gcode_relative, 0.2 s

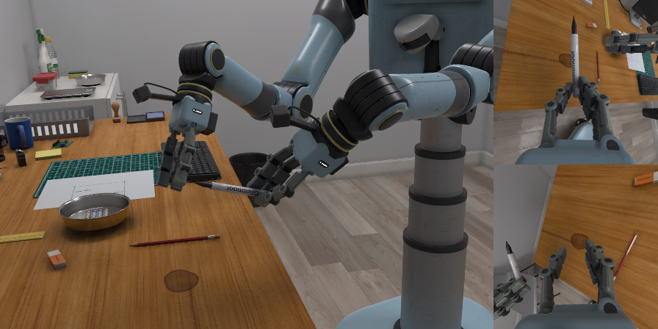R 718 -235 157, 57 13 -81, -36 -85 -39, 35. L 705 -67 157, 20 -72 -66, -67 -60 45, 9. Camera 1383 396 463, -77 -56 -30, -57 82 -5

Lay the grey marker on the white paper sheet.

T1 G91 G1 X2.9 Y40.4 Z19.0 A3.6 B-1.3 C0.7 S35.5
T2 G91 G1 X0.0 Y0.0 Z0.0 A0.0 B0.0 C0.0 S0.2
